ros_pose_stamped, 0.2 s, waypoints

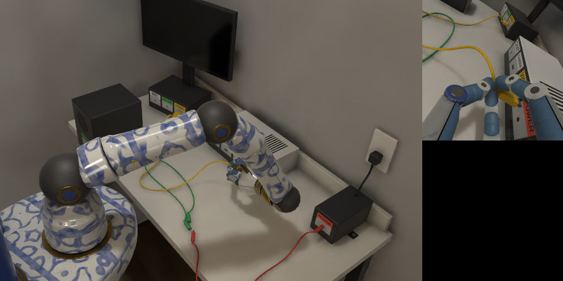R 555 -114 83, 36 88 -31, 93 -38 2, 1, tips 0 -4 147, 9 7 147, -10 4 147. Base. Camera -365 -647 1000, 66 44 -61, 59 -81 4
pose: {position: {x: 0.5549, y: -0.1143, z: 0.0831}, orientation: {x: -0.668, y: -0.458, z: -0.491, w: 0.321}}
gripper: {position: 0.0009}
thumb: {thumb_x: 0.0000, thumb_y: -0.0041, thumb_z: 0.1470}
index: {index_x: 0.0089, index_y: 0.0066, index_z: 0.1466}
middle: {middle_x: -0.0096, middle_y: 0.0036, middle_z: 0.1466}
base: {forward: 0.0000, left: 0.0000, turn_left: 0.000}

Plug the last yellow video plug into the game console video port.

pose: {position: {x: 0.5569, y: -0.0970, z: 0.0834}, orientation: {x: -0.637, y: -0.435, z: -0.532, w: 0.349}}
gripper: {position: 0.0000}
thumb: {thumb_x: 0.0000, thumb_y: 0.0057, thumb_z: 0.1418}
index: {index_x: -0.0030, index_y: -0.0015, index_z: 0.1395}
middle: {middle_x: 0.0034, middle_y: -0.0022, middle_z: 0.1395}
base: {forward: -0.0001, left: 0.0000, turn_left: 0.000}
